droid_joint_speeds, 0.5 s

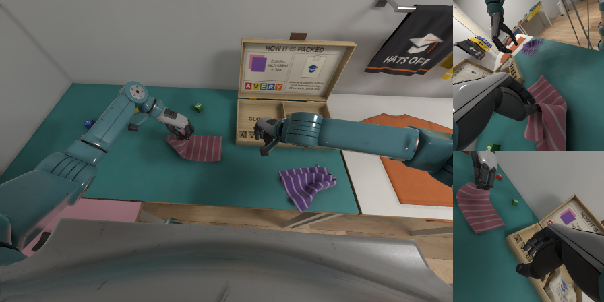R joints 65 41 -89 117 29 -66 66, 440 -100 923, 0 1 -100, 94 35 0, 31, tips 15 24 125, 22 70 125, 4 70 125. L joints 39 26 -29 70 76 -82 -76, 485 192 867, 0 -6 -100, -2 100 -6, 0, tips 16 -43 122, 21 -56 125, 4 -54 123. Torso joints 379. Base. Head 3 60. Camera 112 4 1418, 50 3 -87, 6 -100 0

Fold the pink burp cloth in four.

[0.00, 0.00, 0.00, 0.00, 0.00, 0.00, 0.00, 0.68, 0.000, 0.000, 0.000, 0.000, 0.000, 0.000, 0.000, 0.000, 0.000, 0.01, -0.12, -0.06, 0.05, -0.08, 0.06, 0.14, 1.00, 0.000, 0.000, 0.000, 0.000, 0.000, 0.000, 0.000, 0.000, 0.000, 0.000, 0.000, 0.000, 0.000, 0.00, 0.00]
